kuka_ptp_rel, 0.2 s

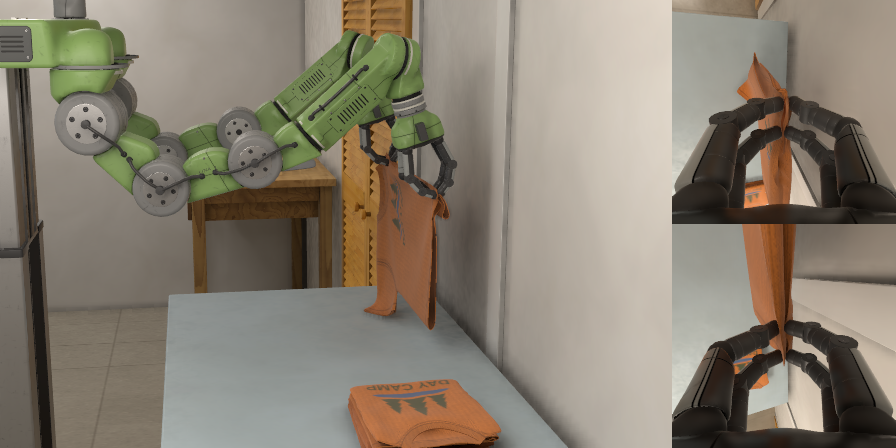R joints 5 46 47 39 118 153 112, 695 -249 1115, 30 0 -95, 95 0 30, 1, tips 18 -9 145, 18 8 144, -18 8 144, -18 -7 144. L joints -4 45 53 33 119 148 -57, 695 161 1115, 30 0 -95, 95 0 30, 1, tips 19 10 144, 18 -7 142, -18 -8 143, -18 8 144. Torso joints 663. Base. Camera 249 -1952 1425, 15 97 -21, 99 -15 0

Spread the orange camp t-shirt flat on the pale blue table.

R: PTP_REL {A1 -0.23, A2 1.68, A3 -0.51, A4 -0.40, A5 -0.01, A6 0.05, A7 0.25}
R: GRIP(0.0)
L: PTP_REL {A1 0.42, A2 1.68, A3 -0.48, A4 -0.46, A5 0.28, A6 -0.13, A7 -0.23}
L: GRIP(0.0)
